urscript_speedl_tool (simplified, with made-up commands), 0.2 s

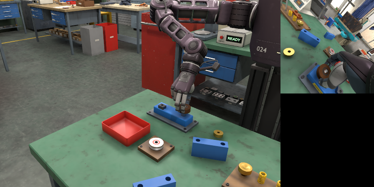R 149 392 679, 0 100 0, -55 0 -84, 37, tips 13 14 104, 20 65 105, 5 64 105, -8 34 51, -18 33 46. Base. Camera 1284, 0 45 89, 100 1 0

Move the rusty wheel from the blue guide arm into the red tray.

speedl(in_tool([-0.007, 0.010, -0.094, 0.01, 0.01, 0.09]), a=5)
rq_move(185)
set_thumb([0.002, 0.010, 0.000])
set_index([0.000, 0.000, 0.000])
set_middle([0.000, -0.005, -0.001])
set_ring([0.000, 0.002, -0.006])
set_little([-0.001, 0.000, -0.005])
set_base([0.000, 0.000, 0.00])
